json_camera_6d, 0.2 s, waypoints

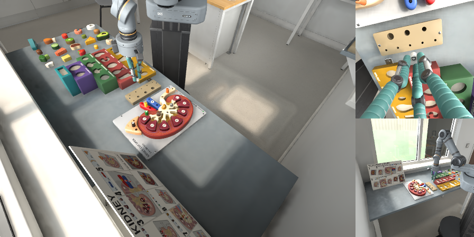R -198 -200 855, -5 59 80, -27 77 -58, 17. Base. Camera 653, 4 -60 -80
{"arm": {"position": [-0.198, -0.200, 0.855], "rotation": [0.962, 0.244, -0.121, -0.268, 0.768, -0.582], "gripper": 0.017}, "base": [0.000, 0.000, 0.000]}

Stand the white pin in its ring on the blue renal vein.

{"arm": {"position": [-0.184, -0.192, 0.834], "rotation": [0.959, 0.248, -0.137, -0.281, 0.767, -0.577], "gripper": 0.011}, "base": [0.000, 0.000, 0.000]}
